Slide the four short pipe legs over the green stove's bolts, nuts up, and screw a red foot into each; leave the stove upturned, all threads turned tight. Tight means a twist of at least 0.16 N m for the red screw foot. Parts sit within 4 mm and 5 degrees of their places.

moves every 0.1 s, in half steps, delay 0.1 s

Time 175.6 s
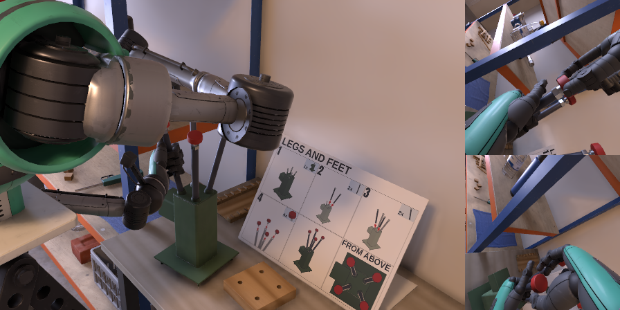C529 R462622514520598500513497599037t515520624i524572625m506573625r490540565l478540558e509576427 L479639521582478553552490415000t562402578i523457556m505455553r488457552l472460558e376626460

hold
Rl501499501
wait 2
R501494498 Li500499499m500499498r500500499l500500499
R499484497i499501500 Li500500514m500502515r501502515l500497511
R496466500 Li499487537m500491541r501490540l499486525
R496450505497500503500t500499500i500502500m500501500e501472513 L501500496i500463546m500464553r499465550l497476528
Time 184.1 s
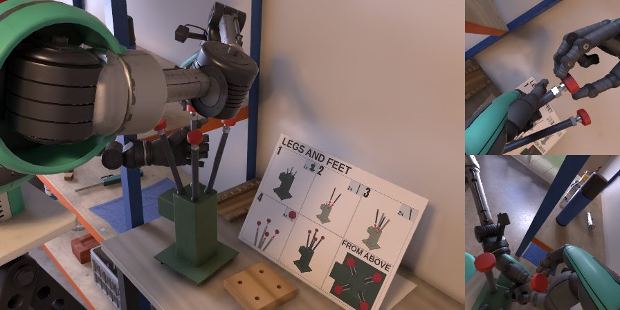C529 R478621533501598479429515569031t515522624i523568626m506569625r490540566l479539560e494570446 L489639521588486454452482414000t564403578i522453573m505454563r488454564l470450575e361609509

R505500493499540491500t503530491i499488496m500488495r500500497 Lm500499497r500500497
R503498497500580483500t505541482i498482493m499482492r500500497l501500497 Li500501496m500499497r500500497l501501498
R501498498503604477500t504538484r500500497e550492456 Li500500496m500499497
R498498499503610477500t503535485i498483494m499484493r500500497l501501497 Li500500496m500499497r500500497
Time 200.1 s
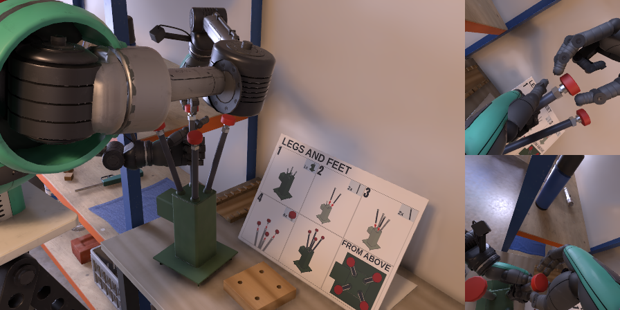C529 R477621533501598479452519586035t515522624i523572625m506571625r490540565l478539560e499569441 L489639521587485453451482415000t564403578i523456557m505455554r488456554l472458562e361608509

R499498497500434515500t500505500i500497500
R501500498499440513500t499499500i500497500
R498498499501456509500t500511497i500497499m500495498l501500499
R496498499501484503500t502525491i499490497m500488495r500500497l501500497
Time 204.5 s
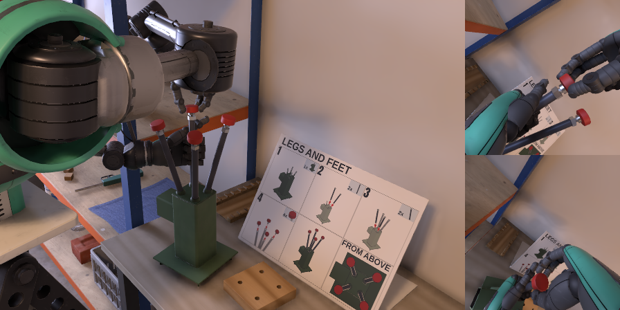C529 R477621533500598480587510549027t514525624i524568625m506569625r491540561l479539555e488564451 L489639521587485453451482415000t564403578i523456557m505455554r488456554l472458562e362608509

Rm500502500
Ri500501500m500501500
R499498497499480504500t500499500r500500501l501500501
R499498497499438513500t500498500i500501500m500501500r500500502l500500502e555496466
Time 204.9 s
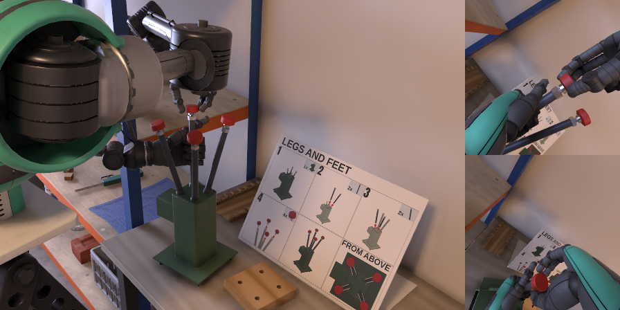C529 R477621533501598479587510549031t515524624i524570625m506571625r491540561l479539555e489564450 L489639521587485453451482415000t564403578i523456557m505455554r488456554l472458562e362608509

R501498498500400522500
R501498496498384525500r500500502l500500502
R501496496498382525500i500501500r500500502
R499498497501386524500l500500502e535516462
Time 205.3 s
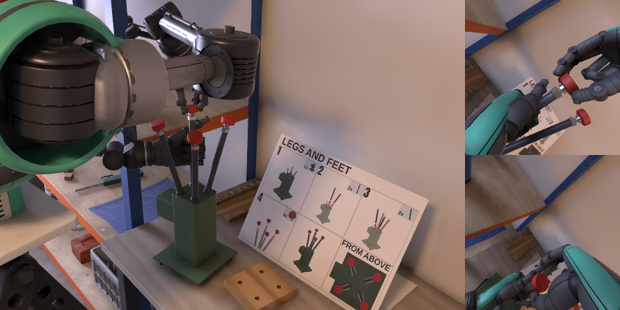C529 R477621532501598478536520591034t515522624i524571625m506572625r491540564l479539558e501565440 L489639521587485453451482415000t564402578i523456557m505455554r488456554l472458562e361608509

R498498499501390524500r499500502
R500498500501392524500
R501500498499396523500t500502500i500498500m500498500
R501498498500410522500t500505500i500496500m500495500
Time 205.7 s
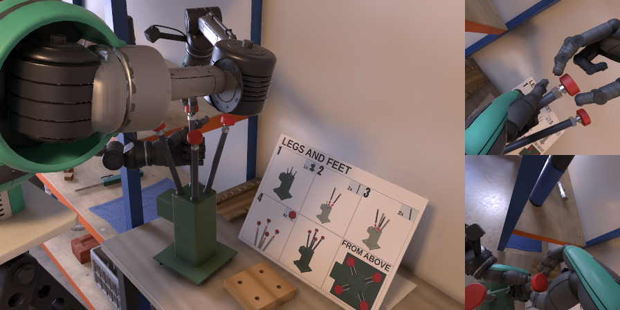C529 R477621532502598479460520589034t515522624i524571625m506571625r490540566l478539560e501569440 L489639521587485453451482415000t564403578i523456557m505455554r488456554l472458562e362608509

R498498499500428517500
R498500499500436515500t500501500i500501500m501500500
R498498499500446511500t501510497i499497499m500497498r500500499l501500499
Rt502524492i498490497m500490496r500500497l501500497
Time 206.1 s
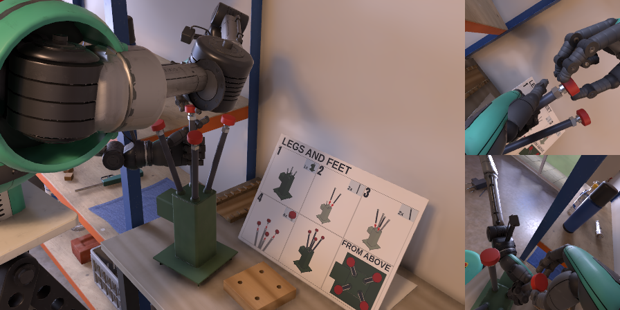C529 R477621533500598479420513558028t516525624i524569625m506568625r490540566l478539560e488567450 L489639521587485453451482415000t564402578i523456557m505455554r488456554l472458562e361608509

R498498499501502498500t503536485i498483495m499484493e509494495
R498496499501538492500t503538483i498483495m499483493r500500497l501500497
R501496498502562486500t503538483i498482494m499483493r500500497
R499496497502576484500t502534486i498485495m500485494l501500498
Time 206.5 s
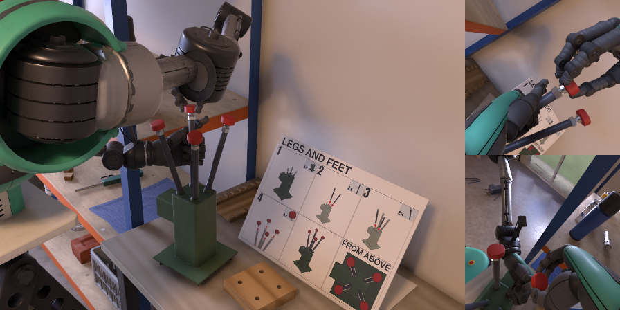C529 R477621532501598479425515564022t517528624i523566625m506565624r490540562l479539556e495568445 L489639521587485453451482415000t564402578i523456557m505455554r488456554l472458562e361608509

R498498499503586482500t501529489i498487496m500488495r500500497l500500498
R496498499501596481500t501522493i499491498m500491497l500500498
R496498499502604479500t500514496i499495499m500495498r500501497l500501498
R498498499503610477500t500509498i499497499m500497499l500501498
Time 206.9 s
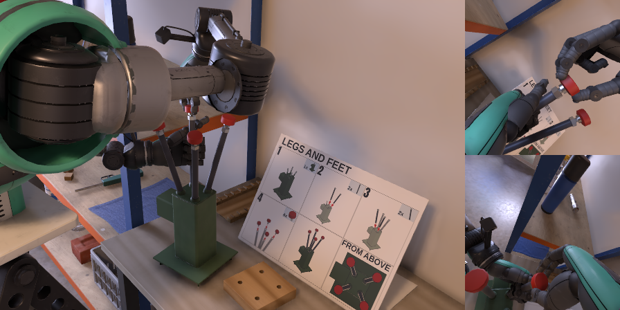C529 R477621532501598479478521595023t516528624i524566625m506566625r490540559l479539554e504565438 L489639521587485453451482415000t564402578i523456557m505455554r488456554l472458562e361608510

R498498499501612477500t500505499i499499500m500498500r500501498
R498498499501614477500i500499500m500498500r500501499l500501499
R498498499500616474500t500503500i500499500m500499500
R498500499500616474500t501501500i500499500m500500499r500499501l500500501e416490563
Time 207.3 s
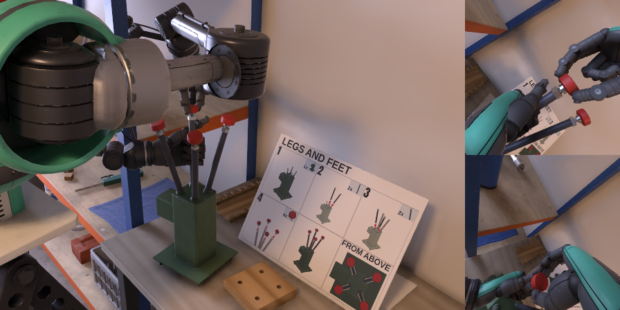C529 R477621532500598480553517583026t514526624i524567625m506567625r490541557l478541552e497562445 L489639521587485453451482415000t564402578i523456557m505455554r488456554l472458562e361608509

R499498497499586480500t501500500i500501500m500501500r500499501
R499498497500542489500t501499500i500502500m500502500
Rt501498500i500503500m500502500
Rt500497500i500503500m500503500
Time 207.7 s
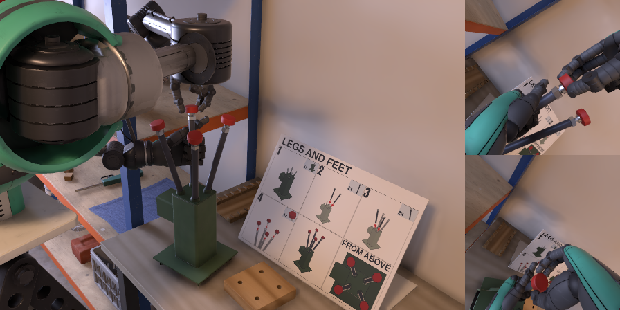C529 R477621533501598480587509548029t515525624i524568625m506569625r490540558l478541553e488561451 L489639521587485453451482415000t564402578i523456557m505455554r488456554l472458562e361608509

Rt500497500i500501500m500501500r500500501l500499501
R499498497499486502500i500501500m500501500r500500502l500500502
R499498497498446510500i500501500r500501504l500500502
R501498498498406521500r500500504
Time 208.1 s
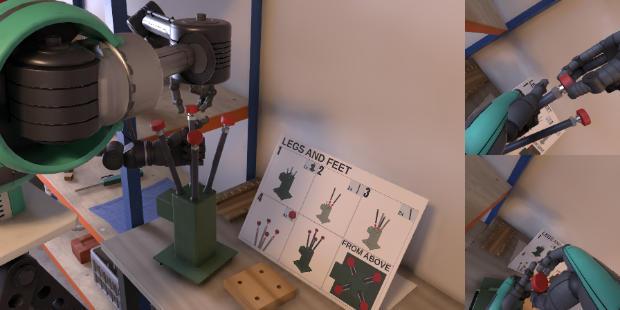C529 R477621533501598479586510551034t515522624i524570625m506571625r490540559l478540554e489561451 L489639521587485453451482415000t564402578i523456557m505455554r488456554l472458562e361608509

R501498496498386525500i500501500r500500504l500500502
R501498496500382526500r500500504e561510445
R500498496501386524500r500500502
R501498498501390524500r500500502l501500502
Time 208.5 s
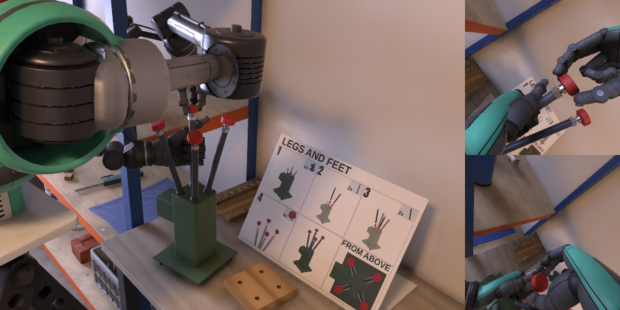C529 R477622532501598478530521593035t515522624i524572625m506571625r490540564l478540556e501563441 L489639521587485453451482415000t564402578i523456557m505455554r488456554l472458562e361608509

R500498500499392523500
R500498500499394523500t500502500i500499500m500499500l501499503
R498498499500406522500t500506500i500496500m500496500
R498498499501424518500i500496500m500496500
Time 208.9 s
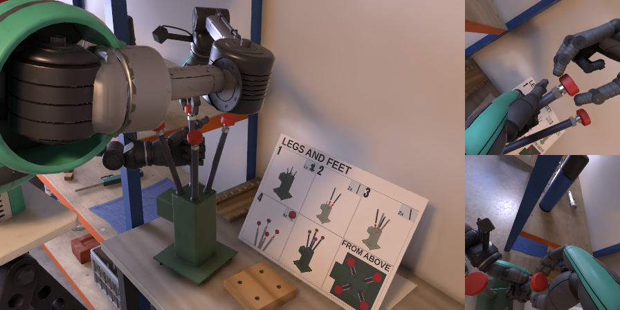C529 R477621532502598478448519583033t515523624i524571625m506571625r490540566l479539559e499568442 L489639521587485453451482415000t564402578i523456557m505455554r488456554l472458562e361608509

R499500497500436515500t500501500i500498500m500499500
R499500497499442513500t501508498i500498499m500498499r500500499l500500499
Rt501519494i499493498m500493497r500500497l500500497
R496498499500494500500t502529489i498487496m500487495e494488504
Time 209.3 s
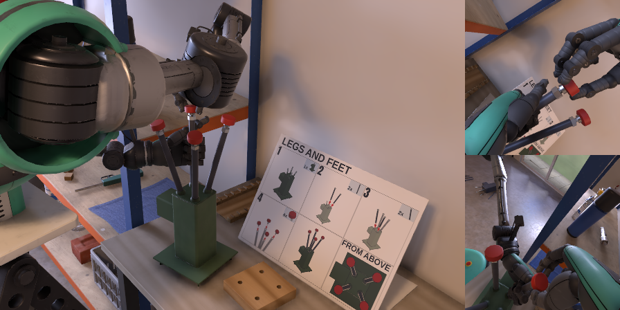C529 R477621532500598479416512553026t516526624i524567625m506568625r490540566l479539559e487566451 L489639521587485453451482415000t564402578i523456557m505455554r488456554l472458562e361608509

R500496500501530492500t502532487i498486496m499486495r500500497l501500497 Ll500500498
R500496500501558487500r500500497
R498498499502574486500t502529489m500488495r500500497l501501498
R496496499503584482500t502525491i499489497m500490496r500500497l500500498 Lr500499497
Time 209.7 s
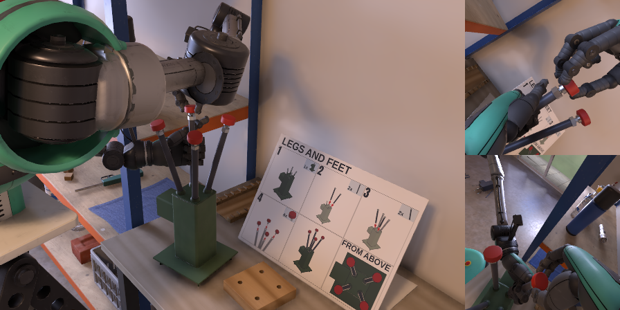C529 R477622532501598478428516567023t516528624i523566625m505566624r491540562l479539556e495567445 L489639521587485453451482415000t564402578i523456557m505455554r488456554l472458561e361608509

R496496499502594479500t501521493i499492498m500492497r500500497l500500498
R496498499502602479500t501516495i499494499m500494498l500500498
R498498499502606479500t501512497i499496499m500496499r499501498l500501498
R498498499503608477500t501509498i499497499m500497499r499501498
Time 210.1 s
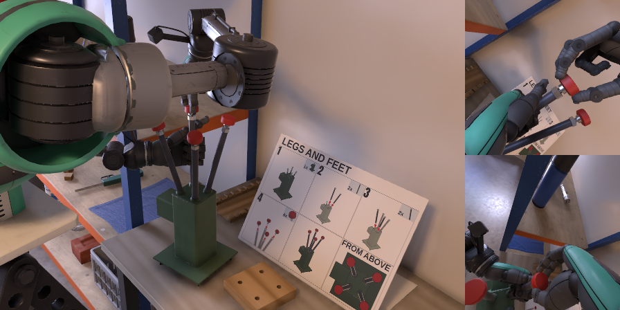C529 R477622532501598479492521597024t515528624i524567625m506567624r491540559l479540553e504562438 L489639521587485453451482415000t564402578i523456557m505455553r488456553l472458561e361608510

R498498499501612477500t501508498l500501499
R498498499500614474500t500505499i500498500m500498500
R500498500500616474500t500501500i500499500m500499500r500500501l500499501
R499498497500596478500t500499500i500501500m500501500l500499501e422514555
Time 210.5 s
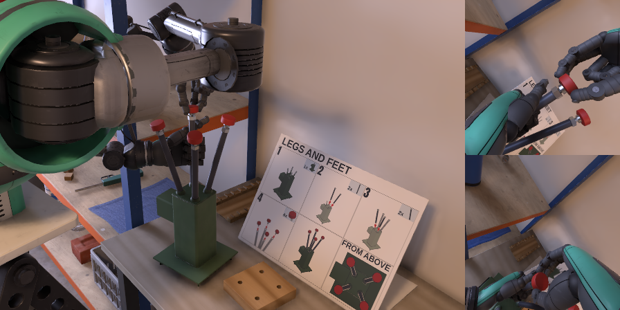C529 R477622532500598479557517580025t514527624i524567625m506568625r490541557l479541552e498560444 L489639521587485453451482415000t564402578i523456557m505455553r488456553l472458561e362608510

R500498496499556487500t501499500i500502500m500501500
Rt501499500i500503500m500502500
Rt501498500i500503500m500503500
Rt500498500i500501500m500502500
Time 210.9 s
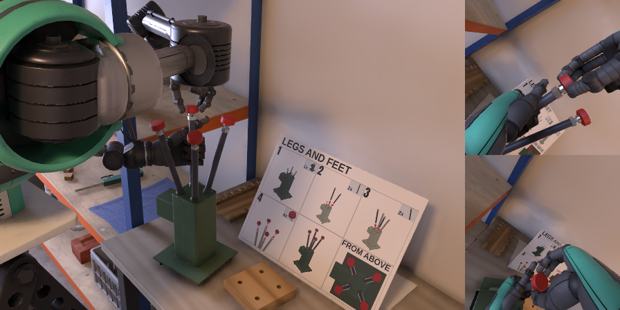C529 R477621532501598479587510548030t514525624i524570625m506570625r490541558l478540553e488562451 L489639521587484453451482415000t564402578i523456557m505455553r488456553l472458561e362608509

R499498497500496500500t500497500r500500501
R498498499499460508500i500501500r500500502l501499502
R498498499500416517500l501498503
R501500496499388523500r500501504l500499505
